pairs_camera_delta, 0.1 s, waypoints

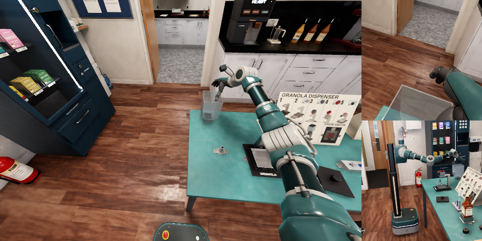R 200 -168 737, -43 59 68, 8 -73 68, 96, tips 15 -35 107, 21 129 109, 4 129 109, -13 129 106, -30 123 86. Base. Camera 643, 0 -69 -73

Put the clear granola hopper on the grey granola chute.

position x=+0 y=+16 z=+17 rotation rx=+0.4 ry=+0.0 rz=+0.0 thumb thumb_x=+0 thumb_y=+0 thumb_z=+1 index index_x=+0 index_y=+0 index_z=+0 middle middle_x=+0 middle_y=+1 middle_z=-1 ring ring_x=+0 ring_y=+0 ring_z=+0 little little_x=+0 little_y=+2 little_z=-1 | base forward=-1 left=+0 turn_left=+0.0
